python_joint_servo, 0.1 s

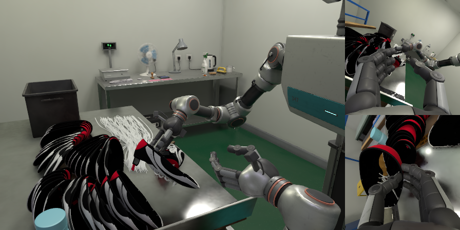R joints 14 33 -11 107 -127 59 -62, 606 -202 178, 66 48 -58, 8 -81 -58, 0, tips 0 -9 144, 23 5 146, 0 7 146, -23 4 146. L joints 0 27 -7 111 -69 55 -137, 474 125 302, 32 -94 6, -85 -27 45, 32, tips 0 26 145, 23 -24 147, 0 -24 147, -23 -24 147. Torso joints 731. Base. Camera 725 672 611, -19 -93 -32, -98 21 -1
right.servo_j([0.238, 0.576, -0.192, 1.872, -2.223, 1.026, -1.090])
right.gripper.move(0.000)
right.move_thumb(0.000, -0.009, 0.144)
right.move_index(0.023, 0.005, 0.146)
right.move_middle(0.000, 0.007, 0.146)
right.move_ring(-0.023, 0.004, 0.146)
left.servo_j([0.000, 0.467, -0.129, 1.943, -1.211, 0.962, -2.384])
left.gripper.move(0.032)
left.move_thumb(0.000, 0.026, 0.145)
left.move_index(0.023, -0.024, 0.147)
left.move_middle(0.000, -0.024, 0.147)
left.move_ring(-0.023, -0.024, 0.147)
torso.move(0.731)
base.move(0.000, 0.000, 0.000)

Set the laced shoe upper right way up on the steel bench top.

right.servo_j([0.174, 0.595, -0.134, 1.890, -1.983, 0.992, -1.140])
right.move_thumb(0.000, 0.015, 0.130)
right.move_index(0.023, -0.007, 0.141)
right.move_middle(0.000, -0.009, 0.139)
right.move_ring(-0.023, -0.008, 0.139)
left.servo_j([-0.097, 0.306, -0.145, 1.899, -1.151, 0.940, -2.515])
